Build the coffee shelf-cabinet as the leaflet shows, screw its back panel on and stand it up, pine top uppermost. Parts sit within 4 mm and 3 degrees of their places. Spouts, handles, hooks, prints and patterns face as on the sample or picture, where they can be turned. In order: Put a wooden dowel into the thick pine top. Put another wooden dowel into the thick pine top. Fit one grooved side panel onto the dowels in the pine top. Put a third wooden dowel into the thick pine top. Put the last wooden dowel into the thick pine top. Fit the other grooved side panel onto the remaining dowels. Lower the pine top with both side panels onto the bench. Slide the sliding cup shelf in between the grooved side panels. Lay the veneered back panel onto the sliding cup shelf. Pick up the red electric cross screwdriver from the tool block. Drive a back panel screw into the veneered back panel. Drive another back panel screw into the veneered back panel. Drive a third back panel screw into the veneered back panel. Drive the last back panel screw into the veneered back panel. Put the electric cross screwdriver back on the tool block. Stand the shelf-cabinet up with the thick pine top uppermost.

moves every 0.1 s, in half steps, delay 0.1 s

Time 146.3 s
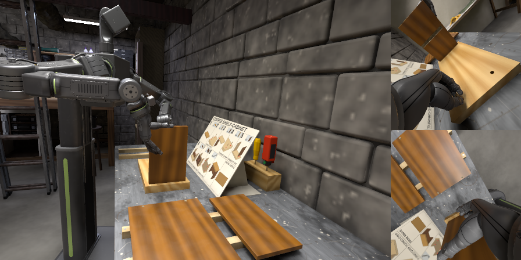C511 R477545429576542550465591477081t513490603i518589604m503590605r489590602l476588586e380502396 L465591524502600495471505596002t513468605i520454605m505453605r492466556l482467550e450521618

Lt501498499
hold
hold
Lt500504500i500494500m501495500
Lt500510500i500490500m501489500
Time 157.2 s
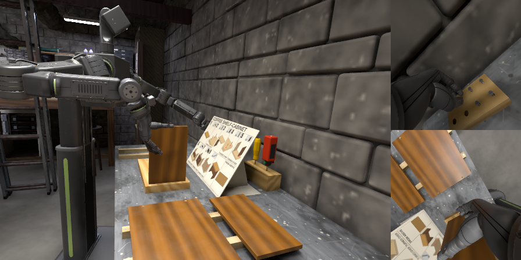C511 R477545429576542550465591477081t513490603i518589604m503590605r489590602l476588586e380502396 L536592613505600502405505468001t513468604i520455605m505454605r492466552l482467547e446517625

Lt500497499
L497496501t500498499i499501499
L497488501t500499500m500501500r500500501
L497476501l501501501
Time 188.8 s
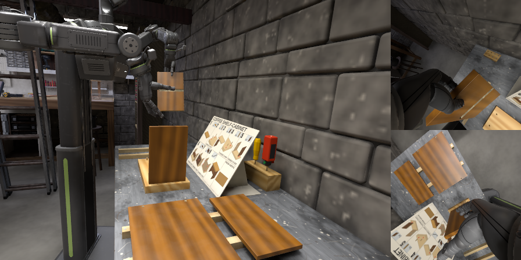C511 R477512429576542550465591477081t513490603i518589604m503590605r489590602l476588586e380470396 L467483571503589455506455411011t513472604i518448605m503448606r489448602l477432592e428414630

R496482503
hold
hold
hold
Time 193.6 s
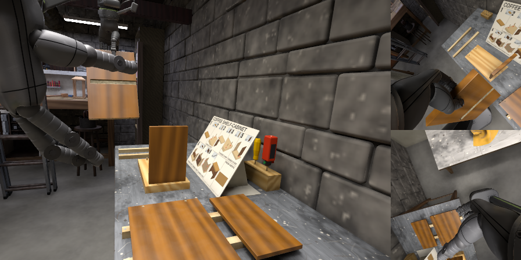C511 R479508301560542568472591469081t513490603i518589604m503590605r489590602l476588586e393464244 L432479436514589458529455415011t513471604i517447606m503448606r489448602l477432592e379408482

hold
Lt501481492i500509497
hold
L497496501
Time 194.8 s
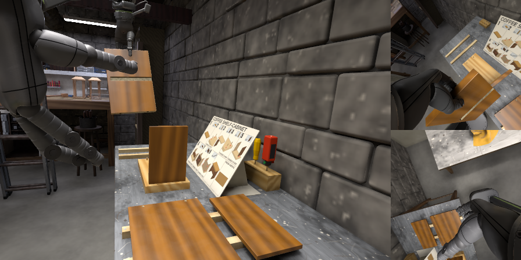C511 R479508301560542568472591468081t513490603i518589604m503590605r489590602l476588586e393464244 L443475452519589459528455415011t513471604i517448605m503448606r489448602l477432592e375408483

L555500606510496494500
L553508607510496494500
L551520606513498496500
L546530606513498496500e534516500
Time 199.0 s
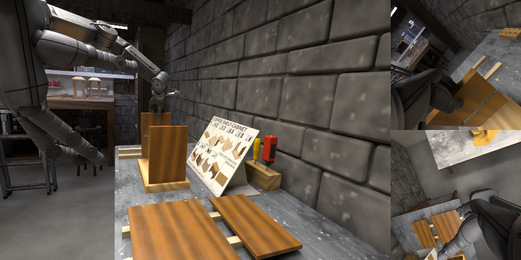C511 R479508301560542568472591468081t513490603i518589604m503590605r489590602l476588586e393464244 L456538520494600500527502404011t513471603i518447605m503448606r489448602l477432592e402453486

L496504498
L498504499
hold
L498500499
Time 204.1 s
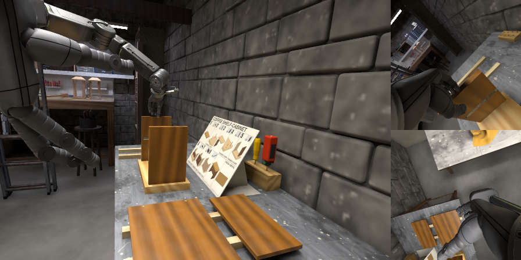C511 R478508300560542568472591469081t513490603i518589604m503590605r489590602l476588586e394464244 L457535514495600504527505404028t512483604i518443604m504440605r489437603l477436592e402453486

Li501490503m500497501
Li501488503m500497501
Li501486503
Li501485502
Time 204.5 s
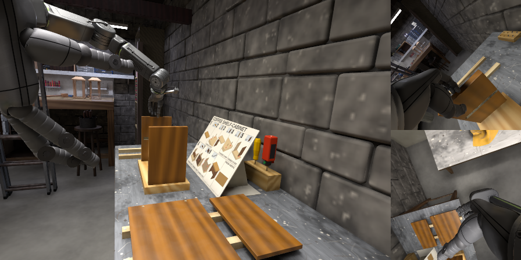C511 R478508300560542568472591469081t513490603i518589604m503590605r489590602l476588586e394464244 L457535514495600503527505404028t512483604i518445605m504438605r489437603l477436592e402453486

Li501483502
Li501482502
Li501480502m499499501
Li501479502
Li501478502
Li501476501
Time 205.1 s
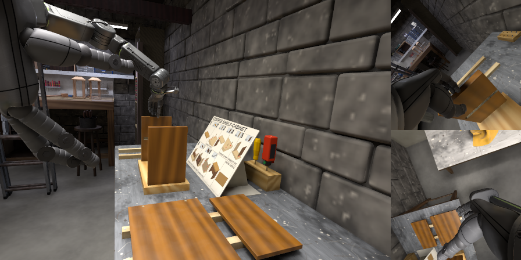C511 R478508300560542568472591469081t513490603i518589604m503590605r489590602l476588586e394464244 L457535513495600503527504404029t512483604i517445604m503438605r489437603l477436592e402453486

Li502475501
Li502474501
L495530509i502476501m500500501
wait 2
Li502477500m501501501
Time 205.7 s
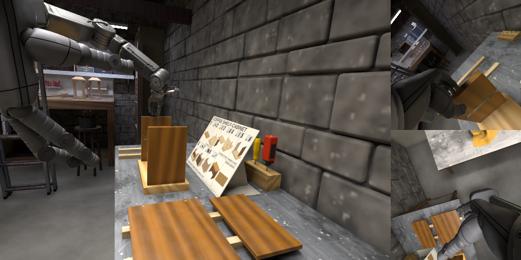C511 R478508300560542568472591469081t513490603i518589604m503590605r489590602l476588586e394464244 L457535513495600503527505404031t512483604i517440605m503437605r489437603l477436592e402453486

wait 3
Lm500502501
Li501476500
hold
Lm500503501
hold
hold
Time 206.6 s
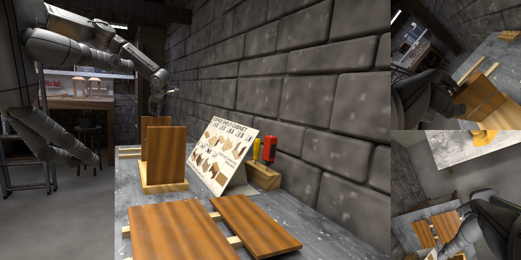C511 R478508300560542568472591469081t513490603i518589604m503590605r489590602l476588586e394464244 L457535513494600503527505404031t512483604i518440605m503437605r489437603l477436592e402453486

hold
hold
Lm501504500
hold
Li501475500
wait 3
Lm500503500
hold
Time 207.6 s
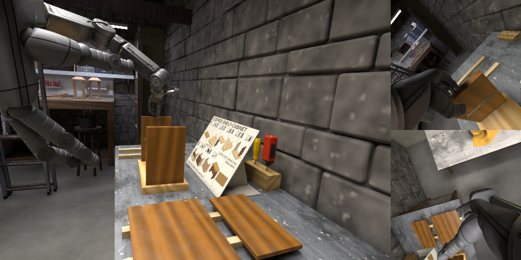C511 R478508300560542568472591469081t513490603i518589604m503590605r489590602l476588586e394464244 L457535513495600503527505404031t512483604i518440605m504438605r489437603l477436592e402453486

hold
Lm500503500
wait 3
Li502475499
Lm500504500
hold
hold
R506502523501508507500t500503501i500497501m500497500r500497500l500498501 L495510509t500504501i502470499m499499501r500497500l500496500
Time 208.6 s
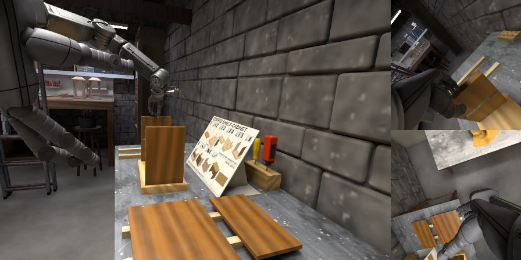C511 R478508300560542568472591469081t513490603i518589604m503590605r489590602l476588586e394464244 L457535513494600503527505404031t512483604i517440604m504438605r489437603l477436592e402453486

R511506540502518514500t500509501i500491501m500491500r500491500l500494503 L496490507t500508501i502465497m499494501r500493499l501494500
R515510562504532522500t500512501i500488501m500488500r500488500l500492504 L496470507495502502500t500508500i502465495m499493500l500494500
R517514579505542530500t500512500i500488500m500488500r500488500 L499454502496510500500i500495498l500496500
R517516584508550536500t500511500i500490500m500488500r500489500l501494503 L499456488498528499500i499518503m501497500r500498500
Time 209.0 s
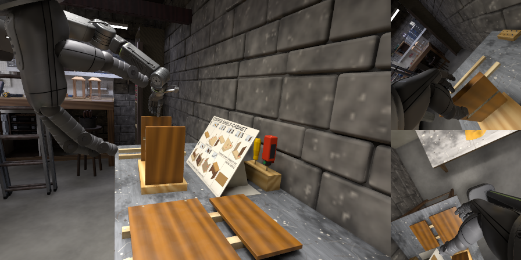C511 R481509308564546561461588474067t513500605i518578606m503580605r490580602l476581589e400462244 L457533515494600501526503403057t512490605i519407602m503432606r489431602l477430592e401452487

R517520588509556539500t500504500i500498500m500498500r500494500l501493502 L499472479498548499500i499521504m501499500e461472518
R520520592510558541500t501516499i500492500m500495500r500496500l500493502e650442554 L501486476498562499500i499515502e462478521
R521520597509558543500t500503500i500498500r500498500e645450569 L503496477497568501500e456492520
R523520602509558543500t500511499i500494500m500495500l500498500 L505500478497572501500e445510523
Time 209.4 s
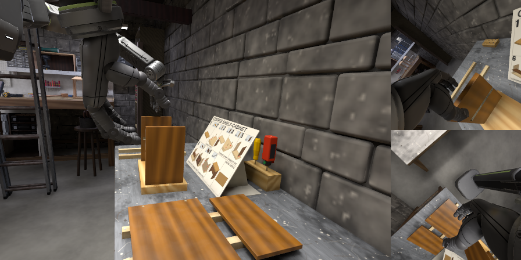C511 R485513322569559542436577496046t513512604i518570606m503572605r490571602l477573592e423452249 L457528511494600502498502400049t512491604i518429606m504430606r489430602l477429592e394447490

R525520603510558541500t499495500i500501500m500499500 L506500476497572501500e438522524
R526520602508558540500 L507498474497572501500e441530523
R523518598510558541500t500494500 L506498471498572499500e449522516
R526518597510558541500 L508496468496572498500
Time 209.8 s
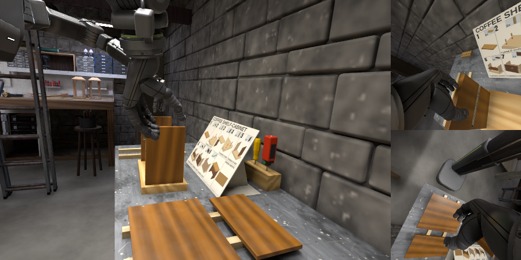C511 R490517339563575522422558524046t512511604i518569606m503570605r490570602l477572592e445447263 L459528507494600503456500410048t512491604i518430606m504430606r489430602l477429592e385449494

R527520595510558541500 L510498467496572498500
R529520596510558541500 L512498464496572500500
R530520594510558541500 L513500462497572501500
R530520594511558540500 L514500460497572501500
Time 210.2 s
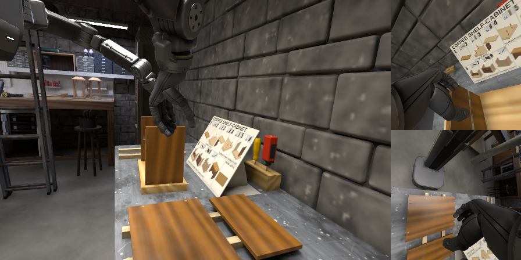C511 R494521356547588507424536554048t513509604i518569606m503570605r490570602l477572592e458447280 L461528501496600504422499437048t512491604i518430606m504430606r489430602l477429592e377450496

R530520593511558540500 L515500458498572499500
R529520592511558540500 L517500455496572498500
R530520590511558540500 L518500453496570498500
R530520586509556539500 L519500451496570500500e517506498
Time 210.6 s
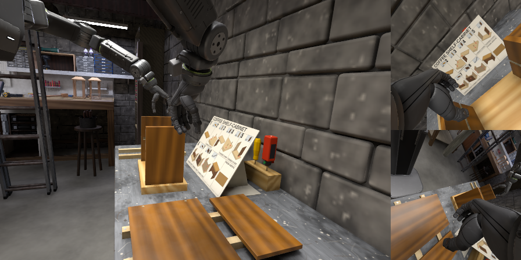C511 R498525373524597499441516579048t513509604i518569606m503570605r490570602l477572592e466452296 L464528494497600504403498476048t512491604i518430606m504430606r489430602l477429592e376450496

R529518578509552534500 L520500449497572501500e524510492
R524516562508542529500 L522500444497572501500e531518492
R517510545506532519500 L523498442498572499500e539518491
R509506521503518511500 L524500438498572499500
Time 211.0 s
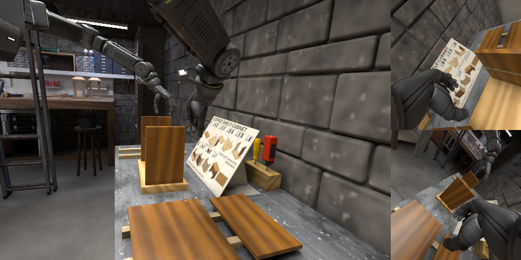C511 R502529387503600499464502593048t513509604i518569606m503570605r490570602l477572592e469458310 L468529486498600503402497518048t512491604i518430606m504430606r489430602l477429592e379451495

R503502506 L524500436496574498500
L526500432496574498500
L528498429496574500500
L529498427498572499500
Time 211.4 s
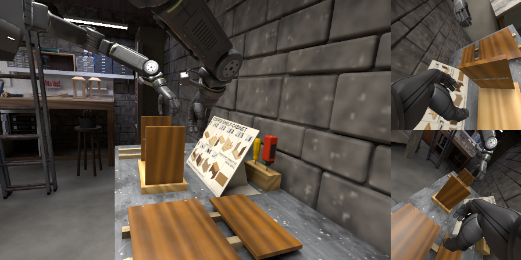C511 R503529389500600500470500595048t513509604i518569606m503570605r490570602l477572592e469460313 L473529475500600502419498558048t512491604i518430606m504430606r489430602l477429592e386456493

L530500425498572499500
L529500427498568499500e579522458
R497498496 L527500431497564501500e584518451
L523498442498552499500
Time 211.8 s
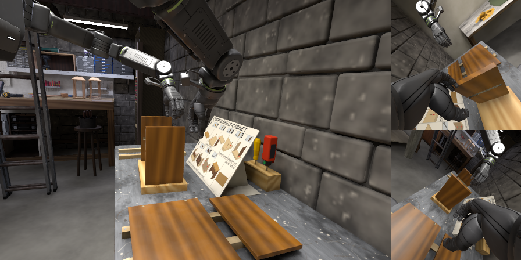C511 R503529389500600500469500595048t513509604i518569606m503570605r490570602l477572592e469460313 L479529463500600501450499586048t512491604i518430606m504430606r489430602l477429592e397461488

L517498455500538500500
L509498473500522500500
hold
hold
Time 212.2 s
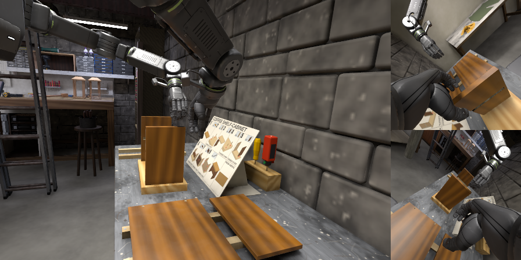C511 R503529388500600500469500595048t513509604i518569606m503570605r490570602l477572592e469460313 L482529456500600500470500595048t512491604i518430606m504430606r489430602l477429592e406462482

hold
hold
hold
B500503500
B501510501
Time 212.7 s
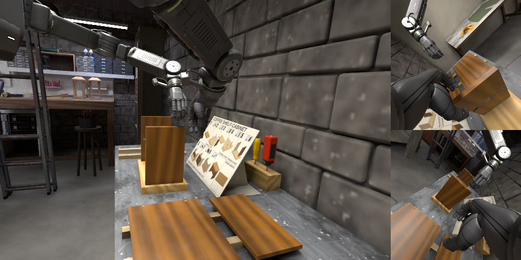C511 R503529388500600500469500595048t513509604i518569606m503570605r490570602l477572592e469460313 L482529456500600500470500595048t512491604i518430606m504430606r489430602l477429592e407463482

B502521501
B502532502
B503542503
B503550503
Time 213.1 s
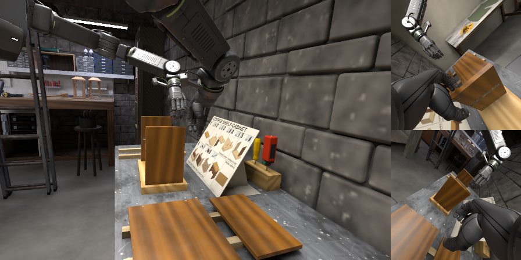C511 R502529395500600501469499595048t513509604i518569606m503570605r490570602l477572592e467460321 L480529462500600501470499595048t512491604i518430606m504430606r489430602l477429592e405463489

B504556503
B504560504
B505561504
B504560504
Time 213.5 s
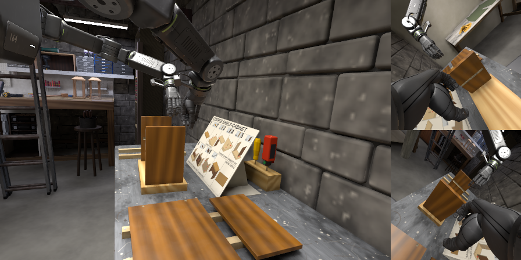C511 R496529420500600500468500595048t513509604i518569606m503570605r490570602l477572592e462460344 L474529487500600500469500595048t512491604i518430606m504430606r489430602l477429592e398463512

B504556503
B503551503
B503543503
B502534503
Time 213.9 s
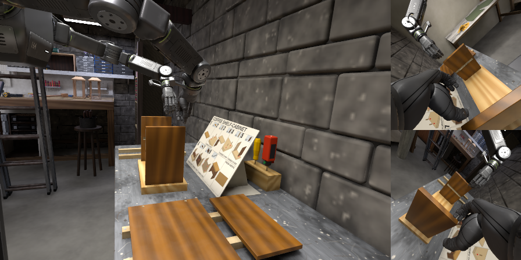C511 R490529445500600500467500594048t513509604i518569606m503570605r490570602l477572592e457460368 L467529512500600500468500595048t512491604i518430606m504430606r489430602l477429592e392463536

B502524502
B501513500
hold
hold
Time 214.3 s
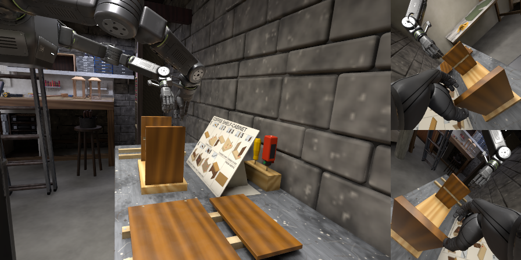C511 R487529457500600500467500594048t513509604i518569606m503570605r490570602l477572592e455460379 L464529524500600500467500595048t512491604i518430606m504430606r489430602l477429592e388462546

hold
hold
hold
hold
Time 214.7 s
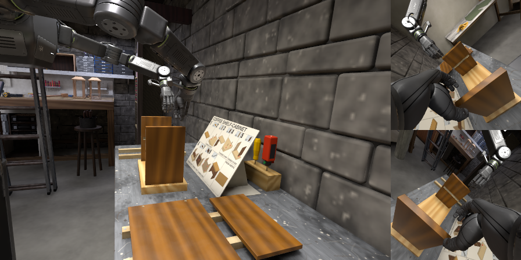C511 R487529455500600500467500594048t513509604i518569606m503570605r490570602l477572592e455460379 L464529522500600500468500595048t512491604i518430606m504430606r489430602l477429592e388463546

hold
hold
hold
R490510484500504500500 L500510487500504500500
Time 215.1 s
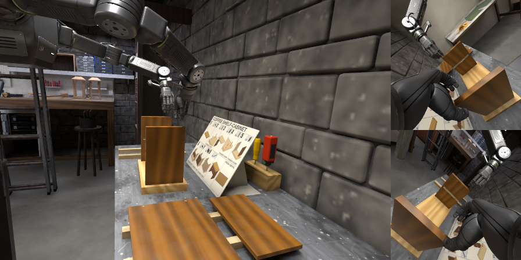C511 R487529456500600500467500594048t513509604i518569606m503570605r490570602l477572592e455460379 L464529523500600500467500595048t512491604i518430606m504430606r489430602l477429592e388463546

R483522476500508500500 L500524482500506500500
R482536475500508500500 L501538480500508500500
R488542480502506501500 L500542487
R493546487 L500546491
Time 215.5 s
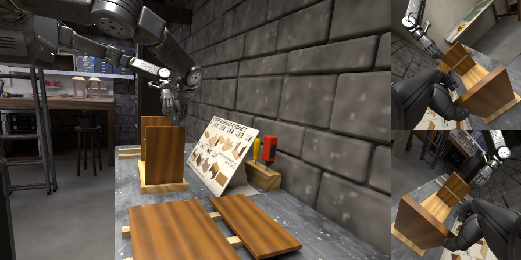C511 R485532453500600500470500595048t513509604i518569606m503570605r490570602l477572592e454461376 L464533521500600500470500595048t512491604i518430606m504430606r489430602l477429592e390465545

R497548494 L499546497
R496546498 L496544498
R496542500 L496540500
R496528500 L496526500
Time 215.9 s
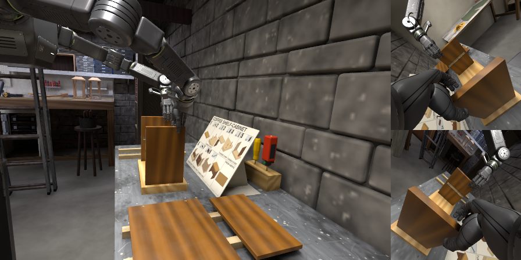C511 R485541452500600501471499596048t513509604i518569606m503570605r490570602l477572592e454466376 L465541520500600500471500596048t512491604i518430606m504430606r489430602l477429592e392470542

hold
hold
hold
hold
hold
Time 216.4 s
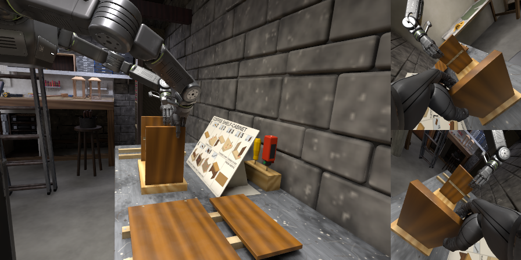C511 R485545452500600500471499596048t513509604i518569606m503570605r490570602l477572592e453468378 L465544520500600500471500596048t512491604i518430606m504430606r489430602l477429592e392472541

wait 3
Rt500506500i500496500m500495500r500495500l500495500 Lt500495500i500504500m500505500r500505500l500503500
hold
Ri500495500m500495500r500495500l500495500 Li500504500m500505500r500505500l500503499
Rt500504500i500495500m500495500r500495500l500495500 Lt500496500i500506500m500506500r500505500l500503499
R496498498t500504500i500494500m500495500r500495500l500495500 Lt500496500i500506500m500506500r500505500l500504500
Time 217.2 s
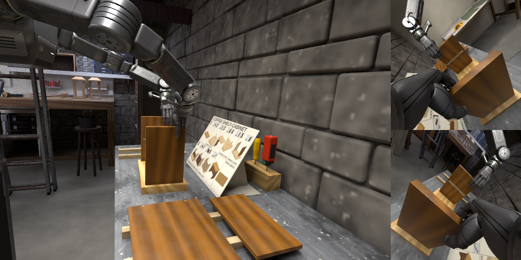C511 R485544452500600500471499596038t513515604i518565606m503565605r490565602l477566592e453468377 L465544520500600500471500596039t512487604i518435606m504436606r489435602l477432592e392472541

Ri500494500m500495500r500495500l500495500 Lt500496500i500507499m500506499r500505500l500506500
Rt500504500i500494500m500495500r500495500l500495500 Lt500496500i500507500m500506500r500505500l500506500
Rt500504500i500494500m500495500r500495500l500495500 Lt500496500i500506500m500505500r500505500l500505500
Rt500504500i500494500m500495500r500495500l500495500 Lt500496500i500505500m500505500r500505500l500505500
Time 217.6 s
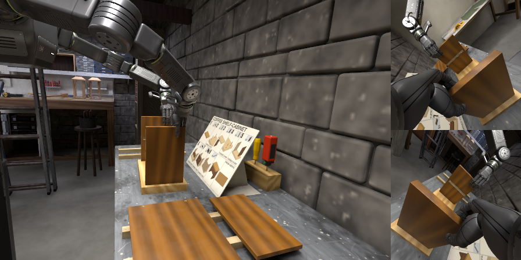C511 R485544452500600500471499596026t513519604i518557606m503558605r490559602l477560592e453468377 L465544520500600500471500596026t512482604i518443606m504443605r489442602l477439592e392472541

Rt500504500i500493500m500495500r500495500l500495500 Lt500496500i500507500m500505500r500505500l500505500
Rt500504500i500493500m500495500r500495500l500495500 Lt500495500i500506500m500505500r500505500l500505500
Rt500504500i500493500m500495500r500495500l500495500 Lt500495500m500503500r500505500l500505500
Rt500504500i500499499m500495500r500495500l500495500 Lt500495500i500501499m500500499r500505500l500505500
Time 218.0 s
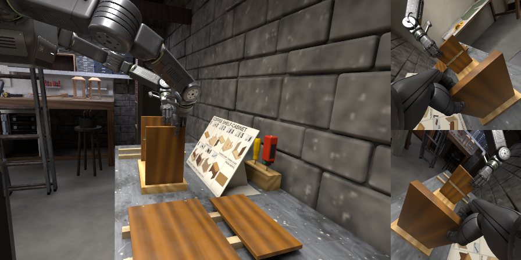C511 R485544452500600501471499596016t513523604i518551606m503552606r490552602l477553592e453468377 L465544520500600500471500596016t513477605i518449606m504448606r489448602l477445592e392472541

Rt500504500i500499499m500499500r500494500l500495500 Lt500495500i500500499r500503500l500505500
Rt500506499i500492498m500498499r500498499l500493500 Lt500495499i500506498m500503499r501501499l500507500
Rt501518493i499484495m500494497r500496498l501498500 Lt502483494i499514496m500507498r501504499
Rt503530486i498479491m500491495r501494498l501497499 Lt503472487i499520493m500510497r501506498l501502499
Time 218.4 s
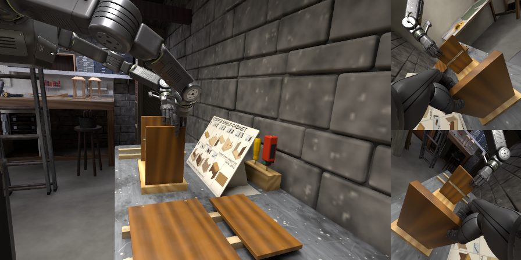C511 R485544452500600501471499596013t513525605i518549606m503550606r489550603l476548592e453468377 L465544520500600500471500596012t513474605i518449606m504448605r489449602l476451592e392472541

Rt504532484i498479491m500491496r501495498l502496499 Lt504468484i499520491m500510496l503503499
Rt504532484i497478490m501491496l501497499 Lt504468484i497521491m500510496
Rr500495498l502497499 Ll502502500
Lr500506498
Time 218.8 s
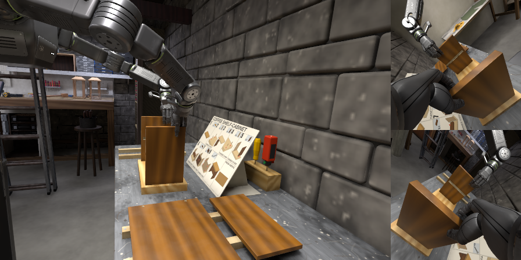C511 R485544452500600501471499596010t513526604i519548606m503549605r490549602l476548592e453468378 L465544520500600500472500596010t513473604i517450606m503450605r490450602l476451592e392472541

hold
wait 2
R497498496499502497500
R496492495502502492500 L496492500504498493500
R494484495503502486500 L494486499505498487500
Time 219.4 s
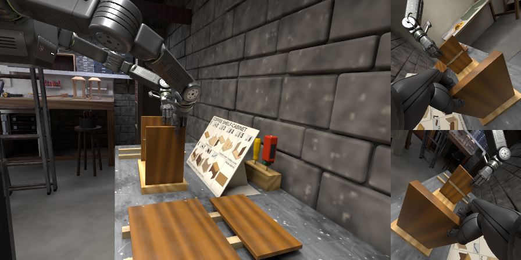C511 R485544452500600500471500596010t513526604i519548606m504549605r489549602l476548592e453468378 L465544520500600500472500596010t513473604i518451606m502450605r489450602l476451592e392472541

R494476495505500482500 L494478499506500480500e475480525
R494470495507500479500 L491470500507500479500l503504499
R494468495508502477500 L489468499508500477500
R491468495508502477500 L489470499508498477500
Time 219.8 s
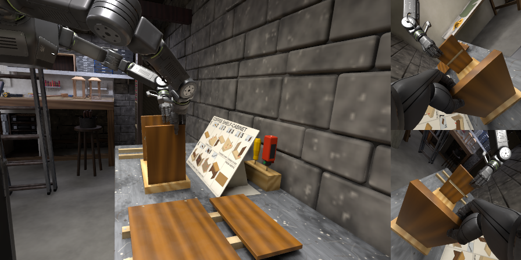C511 R484542452510599503471500596010t514526604i519549606m504549605r489549603l476548592e453465373 L464542520510599503472500596010t513473604i518451606m502450606r489450603l476451592e388469545

R493468496508502477500 L491470500506498476500
R493468496508500477500t503532484r501494498l503497499 L494470499506498476500
R496470495508500477500 L496470500506498476500
R496470495507500479500 L494470499507498479500
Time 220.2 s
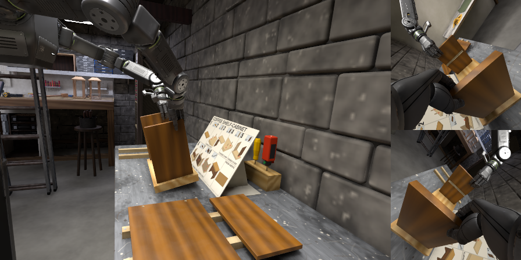C511 R484538452523597507471500596010t514526604i519549606m504549605r489549603l477549592e453460369 L464538520523597507472500596010t513473604i518451606m502450606r489450603l476452592e382466549

R497476496 L494476499504498484500
R495484497502502492500 Lt503469484i498521490m502511495
hold
hold
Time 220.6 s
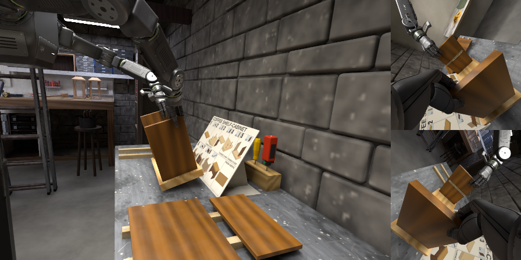C511 R484536452530595509471500596010t514526604i519549606m504549605r489549603l478549592e453455367 L464535520531595509472500596010t513473604i519451606m504450606r489450603l476452592e378465552

R499490497501500498500
hold
hold
hold
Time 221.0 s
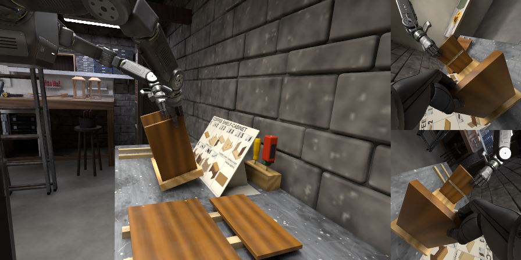C511 R484536452531595509470500596010t514526604i519549606m504549605r489549603l478549592e453455367 L464536520531595509472500596010t513473604i519451606m505450606r489450603l476452592e378465552

hold
hold
hold
R509488500504500488500i497477489r501493497l501497499 L503488504504496488500
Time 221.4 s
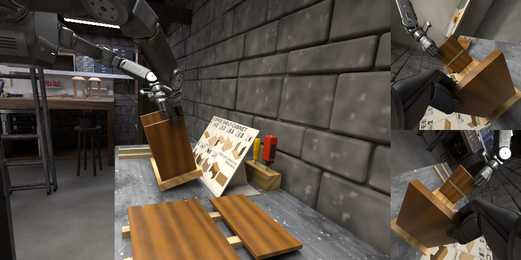C511 R484535452531595509470500596010t514526604i519549606m504549605r489549603l478549592e453455367 L464535520531595509472500596010t513473604i519451606m505450606r489450603l476452592e378465552

R520488506507498481500 L508488506507494481500
R518492505508496477500 L502494505508494477500
R506500501508496477500 L491502500507494479500m499510495r501506497l504504498
R486506493506498480500 L474506493506496480500
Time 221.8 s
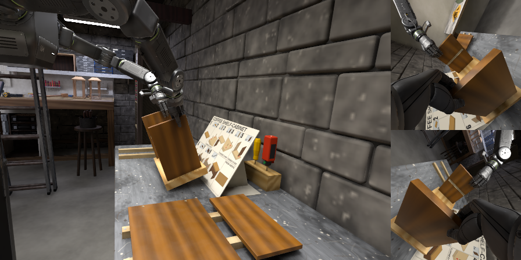C511 R487535453539591512469500595010t513526604i517549606m504549605r490549603l477549592e454455368 L465535520539591512469500595010t513473604i519451606m505450606r489450603l476452592e377465552

R464506488506498485500i499478490m500492496e501482498 L463504489507498483500e479502509
R448506484506498488500e487530460 L451506486506498485500r501505498l503502499e468490515
R430508479508500484500 L435508482507498481500e459478519
R422510473510502476500 L422510477508498477500e446480521
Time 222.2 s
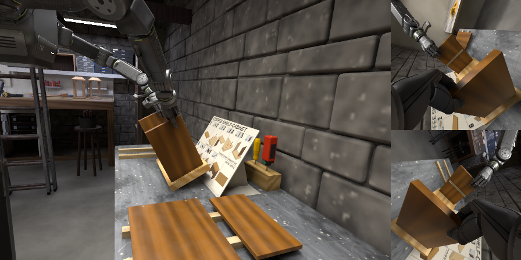C511 R482536452546587516466500594010t513526604i518548606m504549605r490549602l477548592e453453367 L460536518547587516468500595010t513473604i519451606m503451605r489450602l477451592e371464555

R424512469510504472500e427638398 L417514473507500474500e429508519
R427514471510504469500e419624417 L419516473506502471500
R434516475509502471500e418608432 L426518477508500472500
R438518476509502473500e411602446 L432520478509500475500
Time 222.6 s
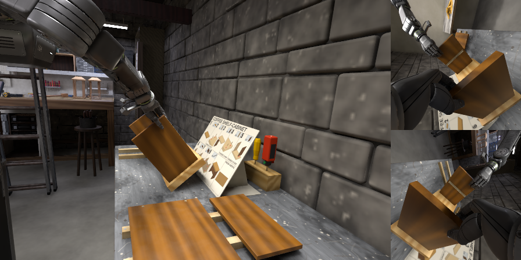C511 R469538448560577521467500594010t513526604i518548606m504549605r490548602l477548592e443475350 L447537514560577520468500595010t513474604i519452606m503451605r490451602l477452592e360465558

R442518481511500474500e390618456 L438520481509498475500
R442520481511500474500m500494497r500495498e350638467 L440522480509500475500
R443522479509500473500e318644481 L439526479509500473500
R441526476510502472500e299628496 L436528480509500473500
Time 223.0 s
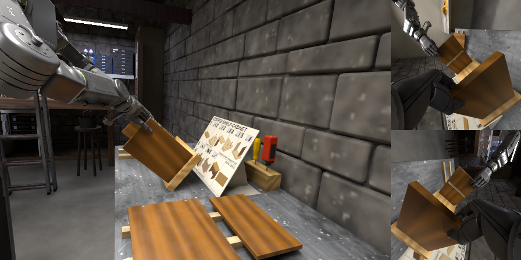C511 R459541445570566526466499594010t513525604i518547606m504548605r490548602l478548592e425495341 L437540511571566524468500595010t512474604i519452606m503451605r490451602l477452592e344476556

R437532474510504469500e291602508 L432534478509500471500i498518492r500503499l503500499
R432540471511504465500e296570515 L429540476509500466500
R428548469512504464500i499480491m500494498r501495498l500498499e314540515 L424548476512498464500
R426554468513502462500e343516511 L424554476513498462500i500517492l501499500
